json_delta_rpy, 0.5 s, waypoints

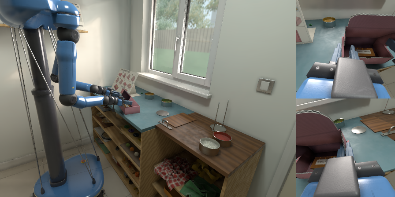R 500 -56 924, 97 3 -22, 4 -100 2, 7. L 445 141 940, 95 -5 -29, -9 -99 -12, 29. Base. Camera 92 -1262 1416, 40 85 -33, 91 -41 5

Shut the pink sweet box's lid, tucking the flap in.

{"right": {"position": {"x": 0.6, "y": 0.1, "z": -0.7}, "rotation": {"roll": 0.0, "pitch": 0.1, "yaw": 0.0}, "grip": 0.08}, "left": {"position": {"x": -24.1, "y": -12.1, "z": 43.9}, "rotation": {"roll": 12.9, "pitch": 9.2, "yaw": -9.3}, "grip": 0.39}, "base": {"forward": -0.1, "left": 0.6, "turn_left": 0.0}}
